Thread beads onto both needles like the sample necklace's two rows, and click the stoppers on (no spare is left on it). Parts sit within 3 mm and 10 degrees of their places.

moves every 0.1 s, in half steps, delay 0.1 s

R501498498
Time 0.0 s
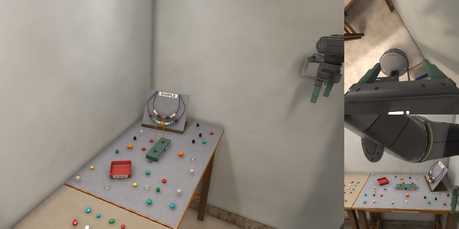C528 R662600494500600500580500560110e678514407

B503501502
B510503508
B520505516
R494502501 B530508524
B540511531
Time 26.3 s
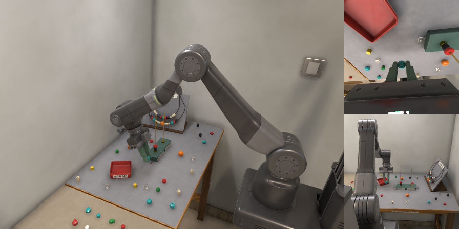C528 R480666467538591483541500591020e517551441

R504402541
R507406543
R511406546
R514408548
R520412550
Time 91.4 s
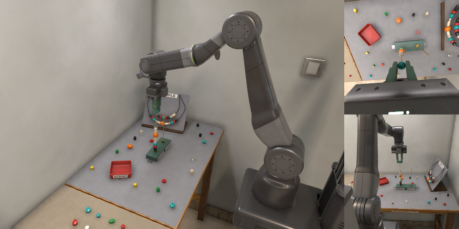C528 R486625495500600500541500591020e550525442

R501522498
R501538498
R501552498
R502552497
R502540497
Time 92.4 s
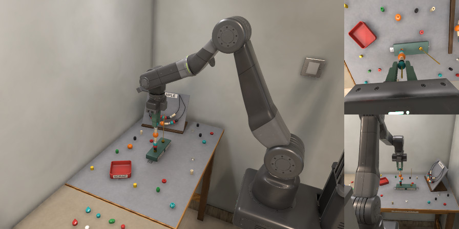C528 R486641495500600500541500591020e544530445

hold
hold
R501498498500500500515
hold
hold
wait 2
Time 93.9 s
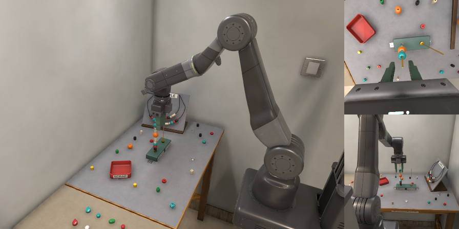C528 R493643490499600500541500591035e548526442

R535552417
R517562415
R502566414
R493568417
R487568420
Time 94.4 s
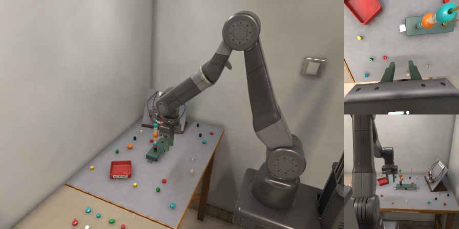C528 R501657468500600500541500591035e547525435

R485564426
R488560436
R494550458
R500536480
R502518494
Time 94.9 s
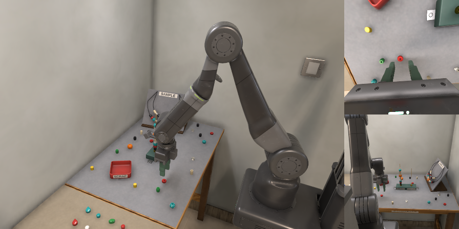C528 R498674451500600500541500591035e533533428

hold
hold
R500498500
hold
hold
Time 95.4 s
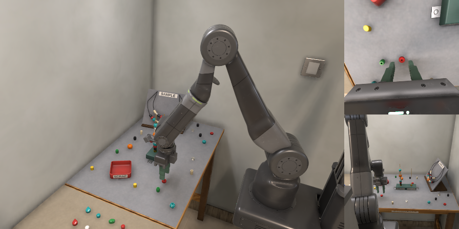C528 R498676450500600500541500591035e532534428

R502514501
R502528501
R502534501
R502530501
R500522500
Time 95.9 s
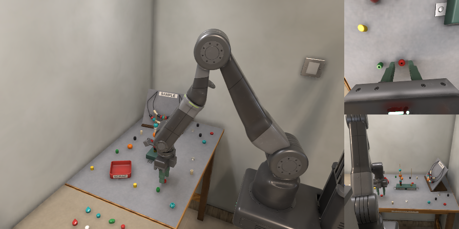C528 R498682450500600500541500591035e528538429

R501514498
R503506500
hold
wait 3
R500498500500500500481
hold
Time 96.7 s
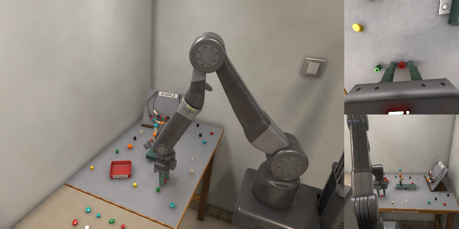C528 R498685450500600500541500591035e525540429

hold
R503500500
hold
hold
hold
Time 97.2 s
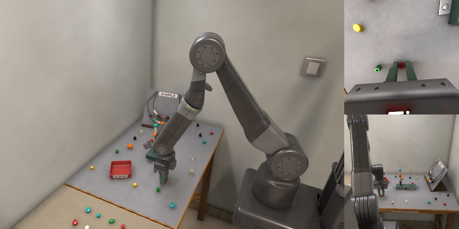C528 R498685450500600500541500591019e525540429

hold
R501478506
R498454513
R491428528
R489412542
R487404553
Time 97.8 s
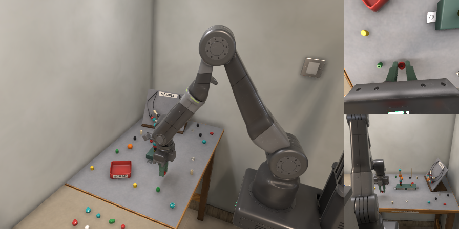C528 R496674455500600500541500591019e531535430

R486402555
R485404556
R485404556
R487404558
R488404556
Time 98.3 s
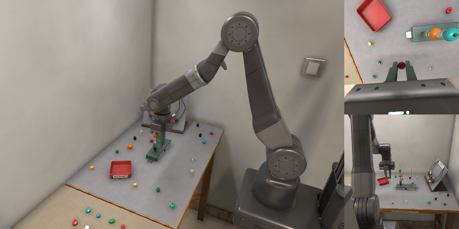C528 R492648469500600500541500591019e547525433

R487408560
R486414565
R486430572
R486450572
R489474562
